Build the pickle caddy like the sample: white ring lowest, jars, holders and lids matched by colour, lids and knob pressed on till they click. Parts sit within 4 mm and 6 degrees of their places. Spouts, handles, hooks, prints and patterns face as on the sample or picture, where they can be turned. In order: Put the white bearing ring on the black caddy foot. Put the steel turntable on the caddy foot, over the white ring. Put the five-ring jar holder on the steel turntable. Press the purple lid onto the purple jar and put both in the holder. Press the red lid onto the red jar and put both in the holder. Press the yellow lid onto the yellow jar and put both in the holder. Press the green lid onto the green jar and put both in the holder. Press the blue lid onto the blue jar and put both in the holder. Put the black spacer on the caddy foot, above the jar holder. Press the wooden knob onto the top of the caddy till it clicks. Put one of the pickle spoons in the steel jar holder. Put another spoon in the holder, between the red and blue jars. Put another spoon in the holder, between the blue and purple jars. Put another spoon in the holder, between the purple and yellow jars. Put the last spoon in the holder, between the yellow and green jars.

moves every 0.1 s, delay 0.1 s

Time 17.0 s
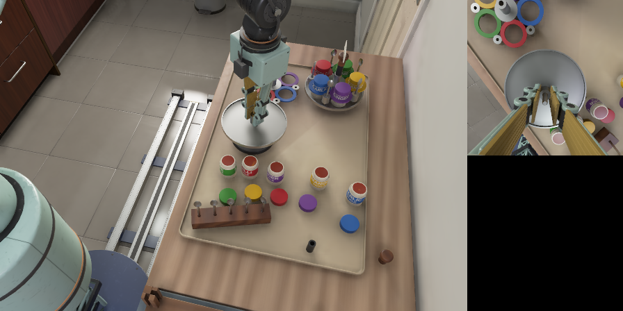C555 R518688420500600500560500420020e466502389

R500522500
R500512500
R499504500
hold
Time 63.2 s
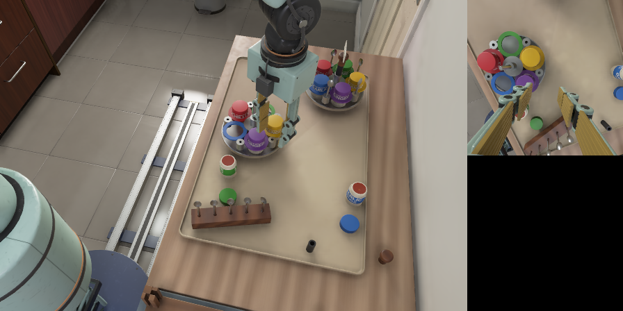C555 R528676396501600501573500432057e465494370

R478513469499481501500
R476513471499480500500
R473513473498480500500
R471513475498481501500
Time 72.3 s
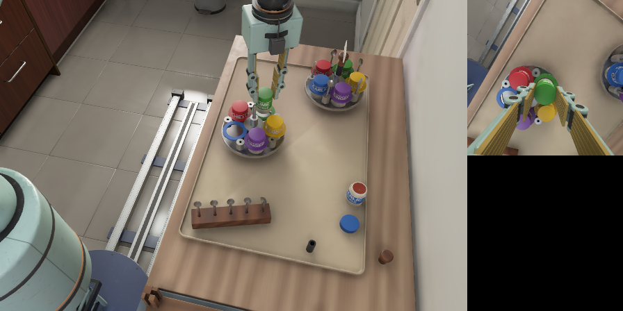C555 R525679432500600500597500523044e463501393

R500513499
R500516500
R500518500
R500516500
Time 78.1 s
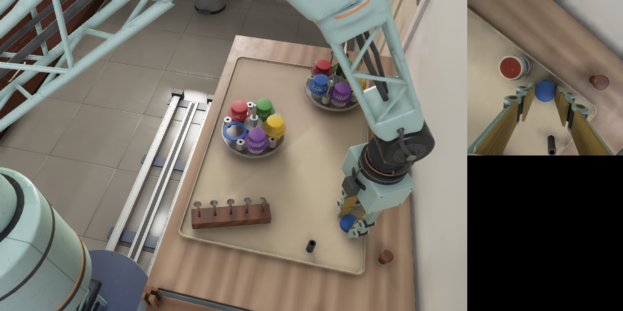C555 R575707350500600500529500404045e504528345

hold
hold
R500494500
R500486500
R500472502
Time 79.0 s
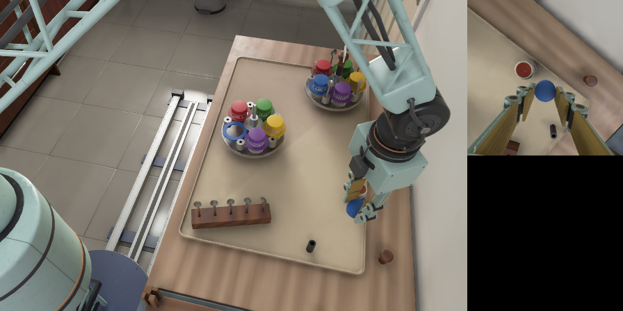C555 R577691354501600500529500404044e497520346

R512496536
R510505529
R506507518
R503504508
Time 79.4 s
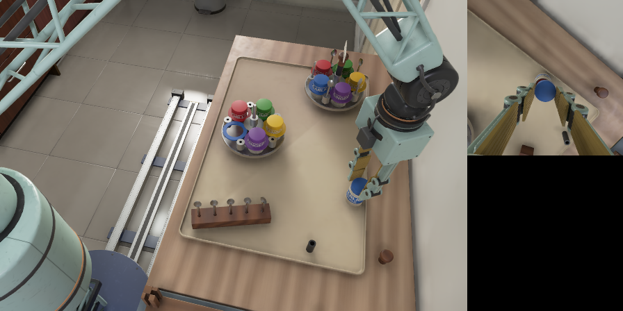C555 R581689367499600499529499404044e498522355

hold
hold
hold
R500504500
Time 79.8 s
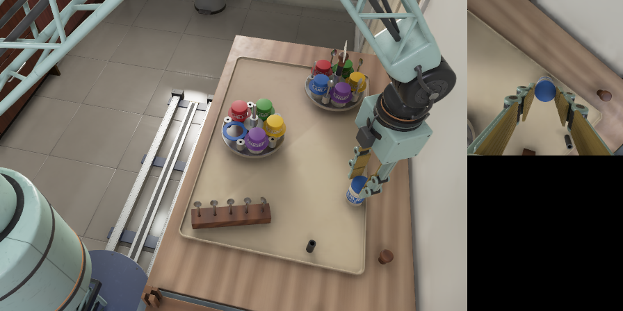C555 R581690368500600500529500404044e498522355

R500507500
R501511500
R500511500
R500513500
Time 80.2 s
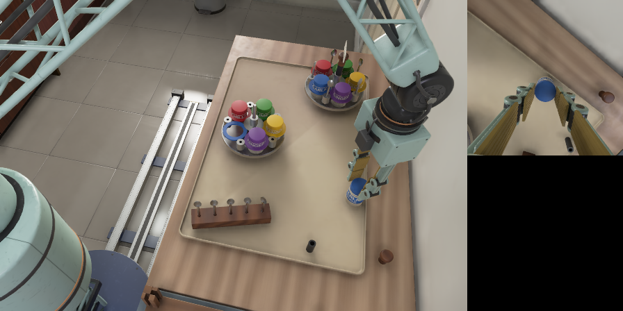C555 R581693368500600500529500404044e500524355

R500514500
R500515500
R500519500
R500520500
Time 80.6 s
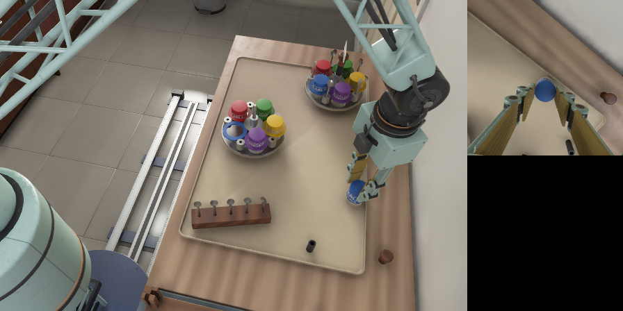C555 R581695368501600500529500404044e501525356

hold
hold
hold
R499512500
R499507500
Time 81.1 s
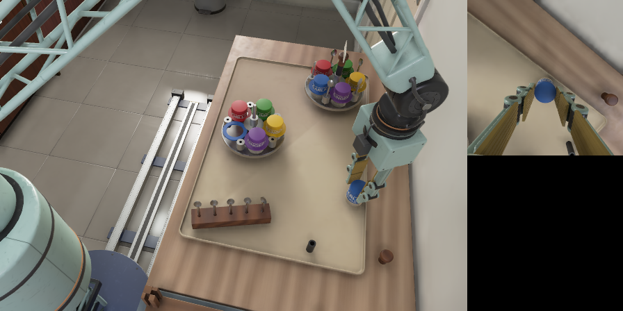C555 R581696368501600500529500404044e501526356

R499499500
R500491499
R500486500
R500487500
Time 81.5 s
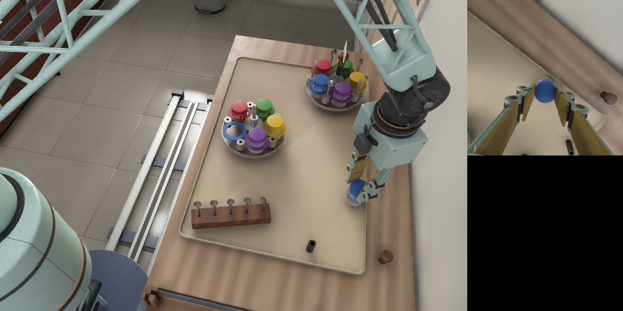C555 R581694368500600500529500404044e500525355

R500494500
R500498500
hold
R500499500
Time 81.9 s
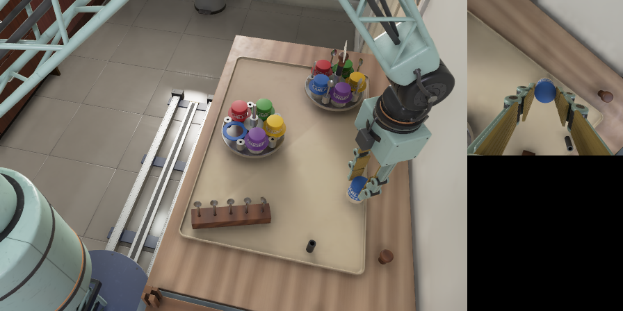C555 R581691368500600500529500404044e499523355

R500498500
R500493500
R498486501
R491477505500499500500
R483472510500498500500
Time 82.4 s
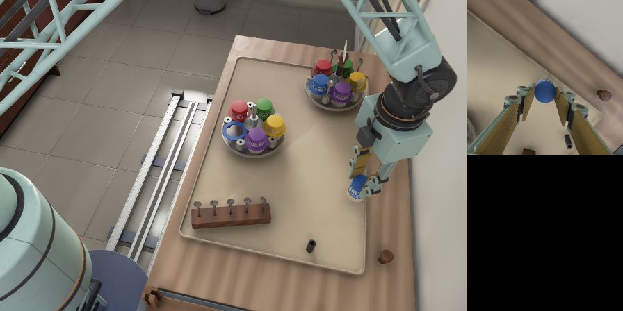C555 R581689368500600500529500404044e498521355

R470472517500495500500
R460477523500492501500
R454481527499489502500
R454484527500486502500
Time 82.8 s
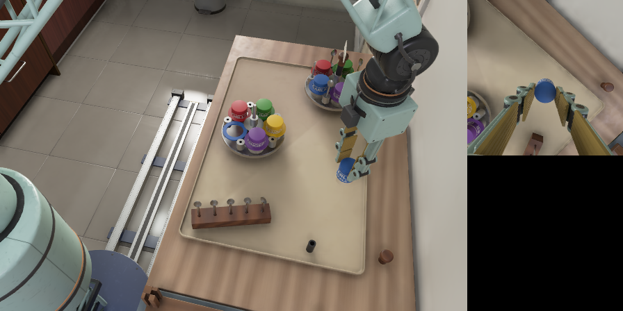C555 R570678375502600500535500406044e486510358

R454487527500485502500
R453488527500485502500
R452489528500485502500
R452490528500485502500
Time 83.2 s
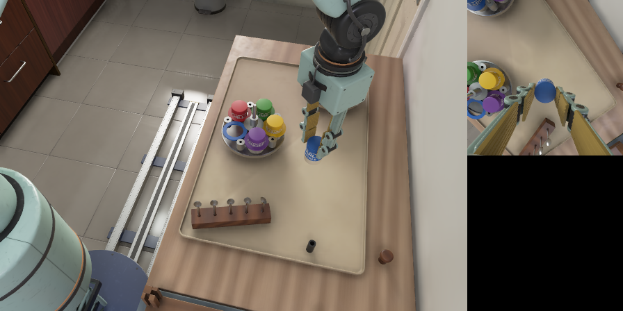C555 R550672386502600500554499416044e473499365

R452491528501485503500
R452493529501485503500
R452495528500485502500
R452497528500486502500
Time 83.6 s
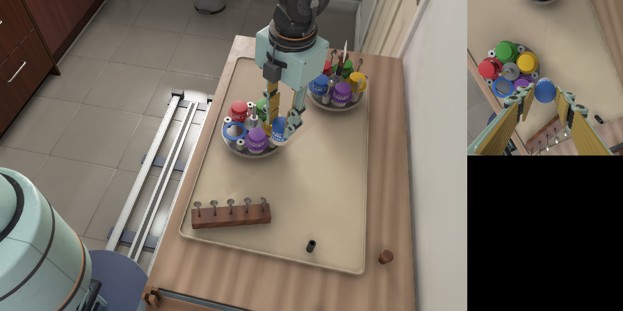C555 R530668398502600500571499430044e460491371

R453501528501488502500
R456506526501491502500
R466514520501495502500
R477520513
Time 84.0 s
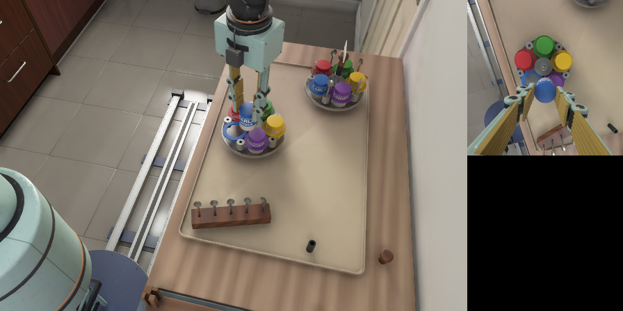C555 R510669410502600499582498443044e450487378

R490521507
R497517502501500502500
R500509500
hold
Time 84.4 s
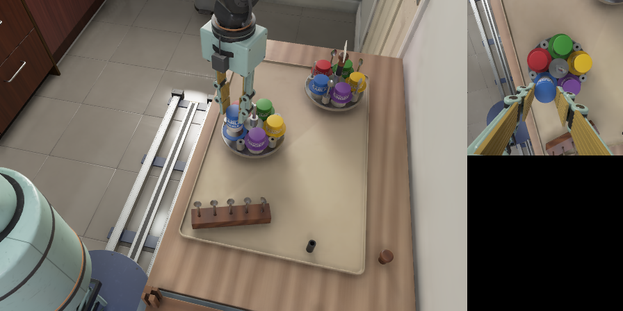C555 R504677414500600500583500444044e453490383

hold
hold
R501504500500499500500
R501508500500498500500
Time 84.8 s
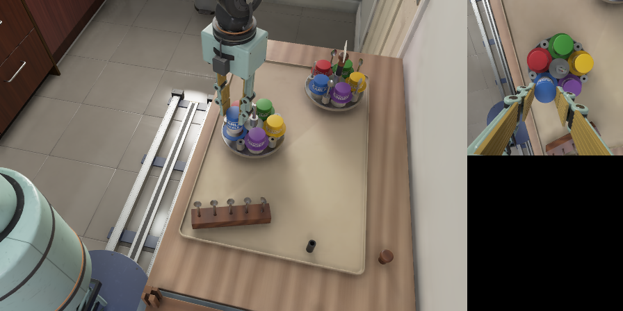C555 R504677414500600500583500444044e453491383

R501512500
R500512500
R500516500
R500518500
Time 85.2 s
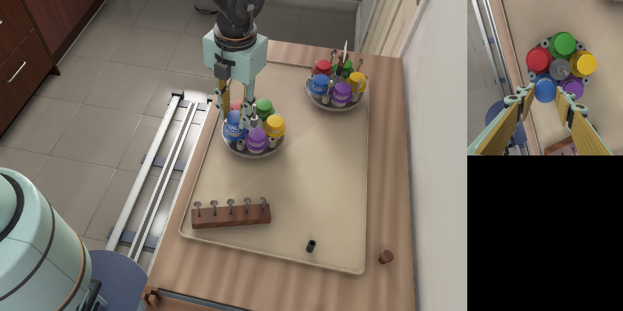C555 R505682414500600500584500446044e457493385

R500516500
R500510500
R500505500
hold
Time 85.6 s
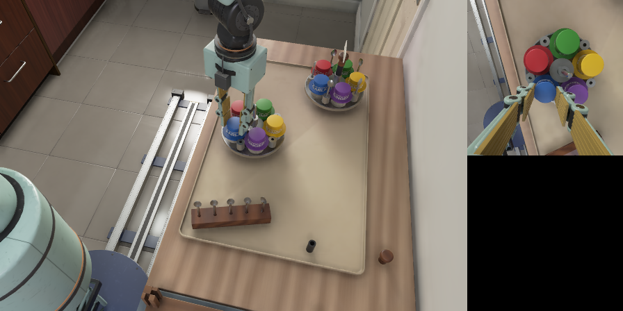C555 R505688414499600500584500446044e461497387

hold
R500500500500500500510
R500500500
hold
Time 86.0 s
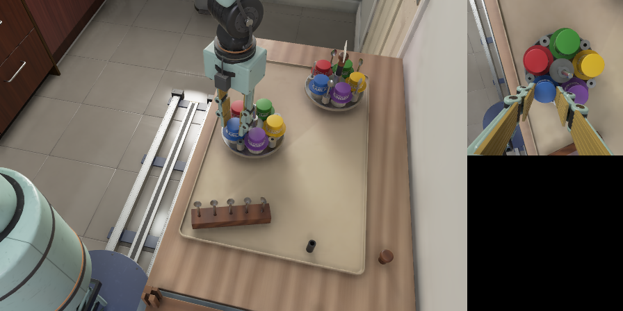C555 R505689414500600500584500446044e461498388

hold
hold
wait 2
R500496500
R500490500
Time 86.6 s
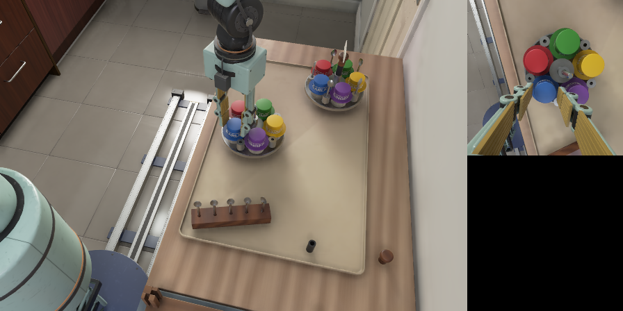C555 R505689414500600500584500446055e461498388

R500479499
R501469499500500500474
R505468491
R511476480
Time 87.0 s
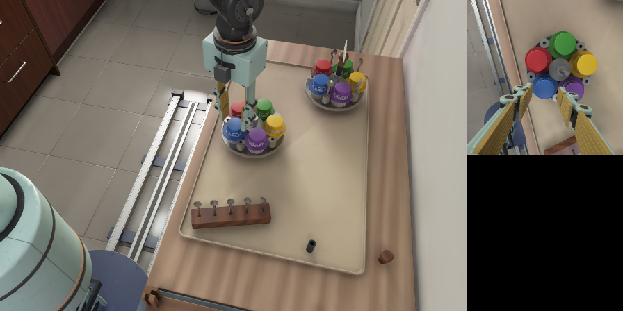C555 R505681413500600500584500446055e456493384

R519488467500499501500
R524496458499498500500
R528503452499497500500
R529507451499497500500
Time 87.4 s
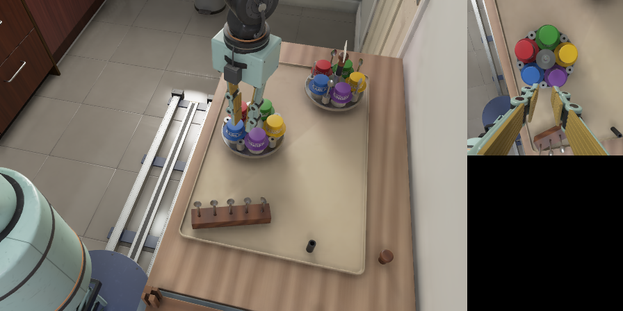C555 R512674401500600501585501447029e455489374

R529509450499497500500
R528511450499497499500
R527513451498496499500
R528513451498496499500
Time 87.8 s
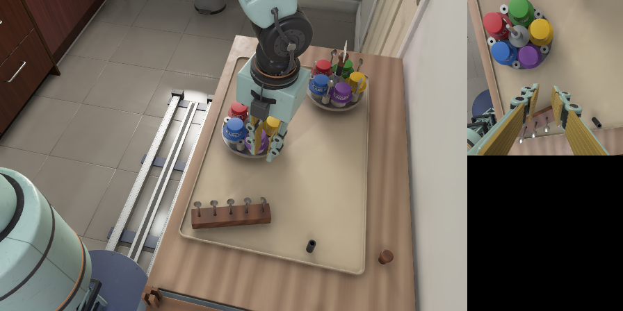C555 R523677380499600502587502451029e465492362

R528513451498496499500
R528514450498496498500
R528514451498496498500
R528514451498497499500
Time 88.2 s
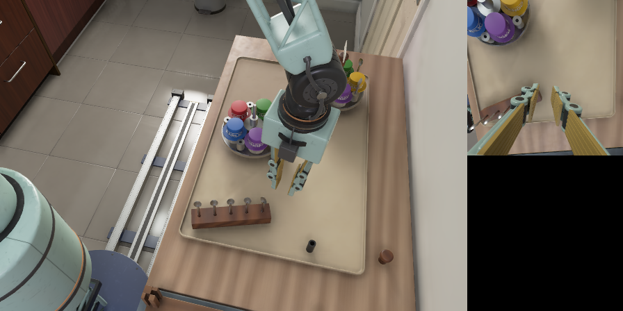C555 R534682362499600502590502456029e474498350

R527514453498498499500
R525515457498498498500
R519514466
R512512478
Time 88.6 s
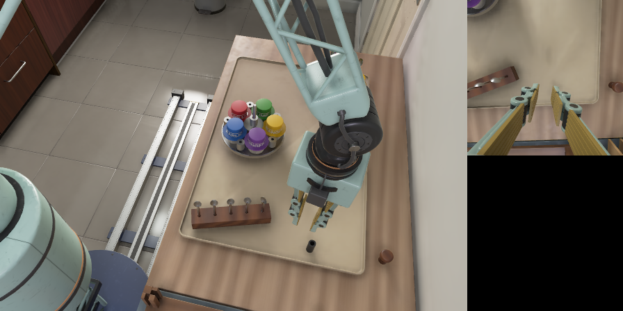C555 R546688340499600502592502460029e483504338

R506508490
hold
R501501500
hold
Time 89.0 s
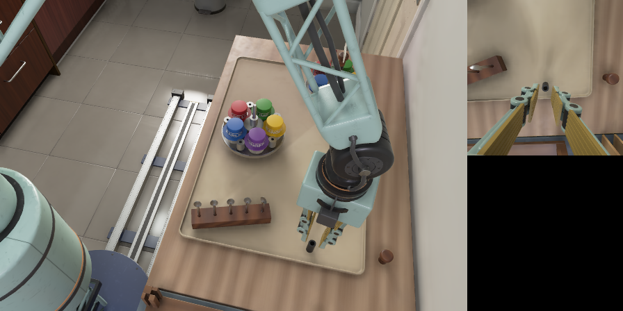C555 R549692334500600501592501460029e486507334

hold
R500504500
R500509500
R500518500
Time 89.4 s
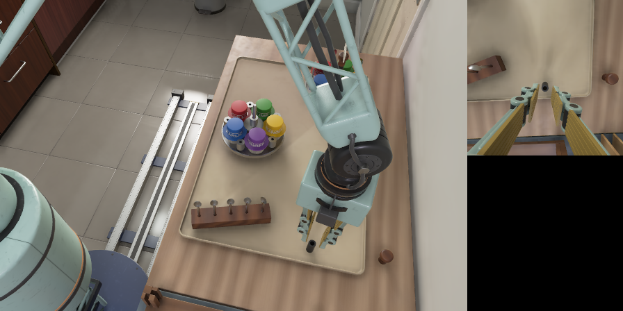C555 R549692334500600500592500460029e486508335

R500525500
R500524500500500500500
R500518500
R500509500
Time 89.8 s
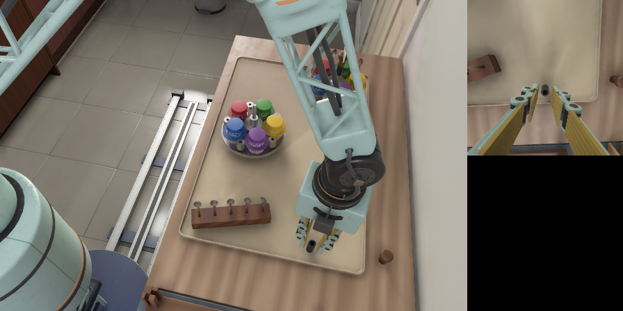C555 R549701334500600500592500460028e492513335

hold
hold
R500500500500500500479
hold
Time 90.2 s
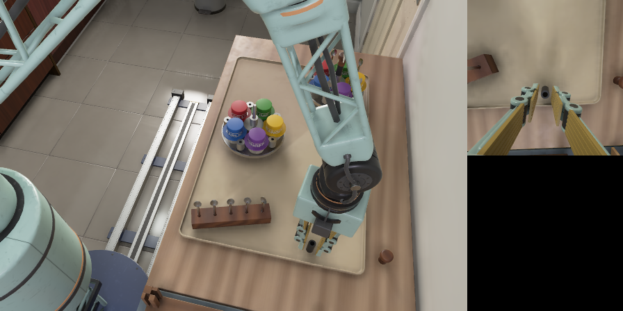C555 R549703334500600500592500460029e494515335

hold
hold
hold
hold
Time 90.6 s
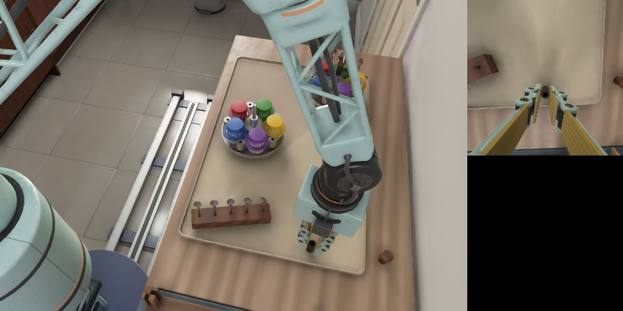C555 R549704334500600500592500460016e494515335

hold
hold
R500494501
R499487503
R495481512
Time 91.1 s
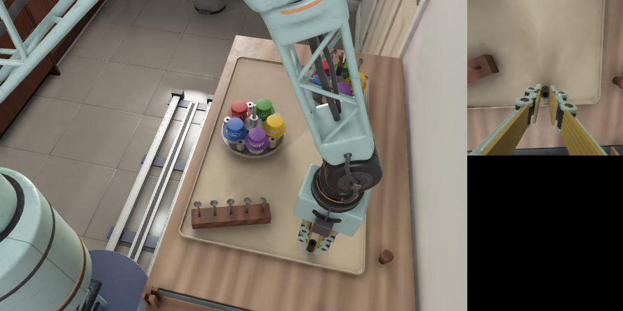C555 R549702335500600500592500460015e493514335

R491479523
R487478535
R484478543
R483478546
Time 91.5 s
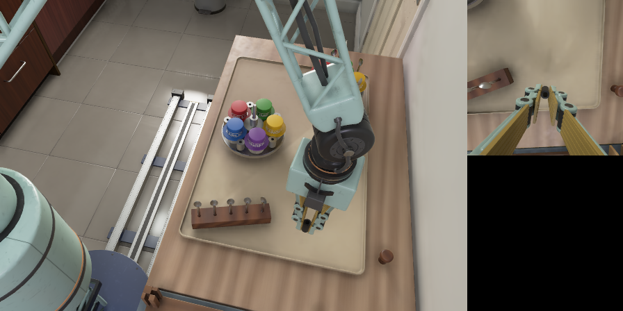C555 R545693346501600499592499460015e486508341

R483478546
R483478545
R483478545
R482478546
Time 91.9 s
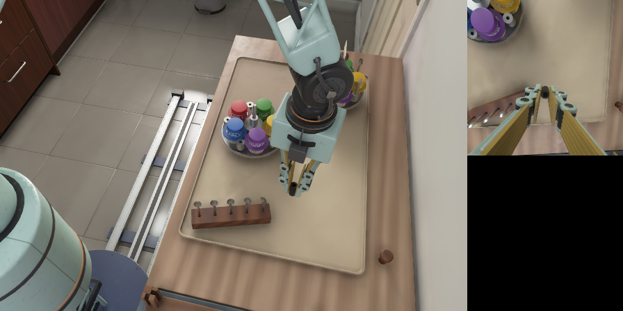C555 R538684365501600499592499460015e477500353

R482478546
R483479546
R484480546
R483481547
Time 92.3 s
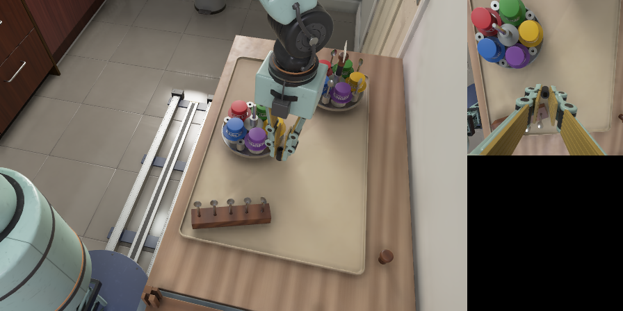C555 R531675384501600498592498460015e466494364

R482481547
R482483548
R482486548
R484491545
